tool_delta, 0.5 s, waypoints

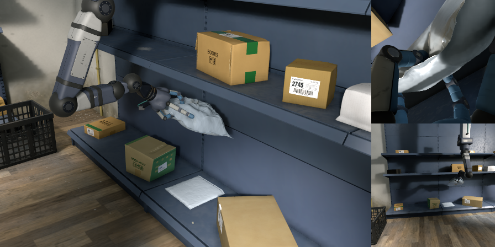R -29 569 1540, 66 59 46, 48 -81 34, 34, tips 0 -21 143, 109 1 134, 0 29 147, -104 1 138. Base. Camera 1217, 0 38 93, 100 -1 0

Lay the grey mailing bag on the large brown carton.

R501501500500500500486t500525486i494499505m500456470r504499502 B501356498
